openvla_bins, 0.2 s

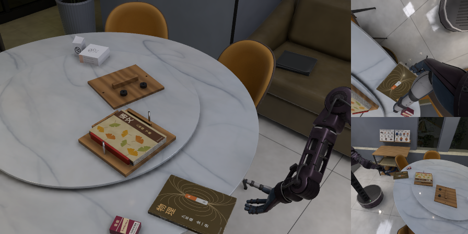R 237 247 1185, -87 -14 47, 15 83 54, 81, tips 13 -10 103, 18 87 105, 3 89 105, -11 91 103, -23 88 86. Base. Camera 1020, 2 -77 -63

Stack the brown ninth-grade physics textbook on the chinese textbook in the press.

125 128 124 132 120 129 255 128 128 128 128 128 128 128 128 128 128 128 128 128 128 128 128 128 128
